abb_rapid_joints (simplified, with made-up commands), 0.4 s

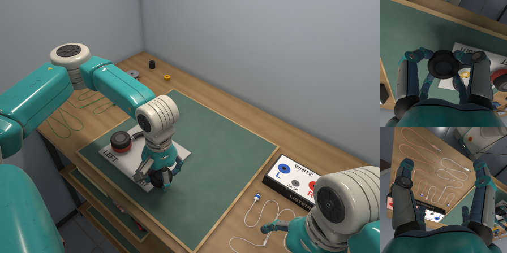R joints 96 52 -67 100 103 -98 -20, 457 -155 977, 0 0 -100, 0 100 0, 126, tips 0 -73 123, 72 0 123, 0 72 123, -72 0 123. L joints 79 60 -66 122 -88 91 -115, 386 192 875, 0 0 -100, -97 24 0, 53, tips 0 32 122, 33 0 122, 0 -33 122, -33 0 122. Torso joints 346. Base. Camera 196 -171 1458, 43 57 -70, 82 -57 5
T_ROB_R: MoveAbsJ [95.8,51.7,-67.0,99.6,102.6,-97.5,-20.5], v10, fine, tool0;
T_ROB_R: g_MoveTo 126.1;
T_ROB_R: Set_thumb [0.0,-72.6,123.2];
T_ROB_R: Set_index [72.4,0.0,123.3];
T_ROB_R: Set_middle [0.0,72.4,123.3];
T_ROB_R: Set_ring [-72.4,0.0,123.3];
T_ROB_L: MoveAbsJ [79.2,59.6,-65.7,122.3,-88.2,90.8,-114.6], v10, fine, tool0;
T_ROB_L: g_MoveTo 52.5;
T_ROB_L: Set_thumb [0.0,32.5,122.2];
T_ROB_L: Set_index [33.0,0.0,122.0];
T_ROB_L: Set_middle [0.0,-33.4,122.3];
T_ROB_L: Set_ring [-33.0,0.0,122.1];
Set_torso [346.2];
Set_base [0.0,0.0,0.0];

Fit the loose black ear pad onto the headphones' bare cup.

T_ROB_L: MoveAbsJ [75.5,70.8,-63.0,122.8,-86.0,90.0,-125.3], v200, fine, tool0;
T_ROB_L: g_MoveTo 38.0;
T_ROB_L: Set_thumb [0.0,6.1,110.3];
T_ROB_L: Set_index [-3.5,0.0,103.5];
T_ROB_L: Set_middle [0.0,3.9,102.8];
T_ROB_L: Set_ring [3.7,0.0,103.1];
